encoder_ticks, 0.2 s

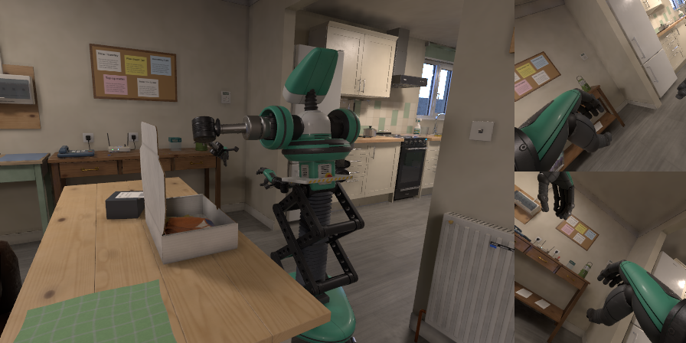R joints 28 24 -76 98 -79 -68 104, 481 26 790, 87 9 -48, 48 6 88, 59, tips 15 10 124, 21 84 126, 4 84 125, -12 84 122, -28 85 109. L joints 98 84 -112 118 -44 -4 129, 533 235 905, 45 -35 -82, -74 37 -57, 42, tips 15 -18 124, 21 -75 126, 4 -75 125, -13 -76 122, -28 -77 109. Torso joints 219. Base. Camera -1033 881 1205, 86 -47 -21, -48 -88 3
2369,2317,1178,3161,1153,1275,3229,59,15,10,124,21,84,126,4,84,125,-12,84,122,-28,85,109,3163,3009,771,3389,1551,2004,3518,42,15,-18,124,21,-75,126,4,-75,125,-13,-76,122,-28,-77,109,219,0,0,2048

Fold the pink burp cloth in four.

2369,2317,1178,3161,1153,1275,3229,58,15,10,124,21,84,126,4,84,126,-12,84,122,-28,86,109,3019,2947,888,3360,1618,1942,3489,42,15,-18,124,21,-75,126,3,-76,125,-13,-76,122,-28,-77,110,219,0,0,2048
